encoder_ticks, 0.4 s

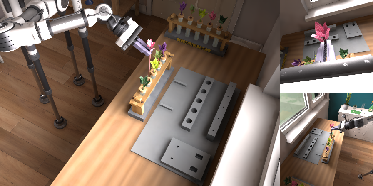R joints 58 100 -76 131 56 -57 64, 756 138 1095, 78 38 -50, 43 -90 0, 5. Torso joints 623. Base. Camera 1359 -372 1880, -47 37 -80, 60 80 1
2713,3191,1180,3542,2686,1397,2772,5,623,0,0,2048

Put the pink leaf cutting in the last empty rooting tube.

2713,3186,1169,3546,2672,1398,2777,7,623,0,0,2048
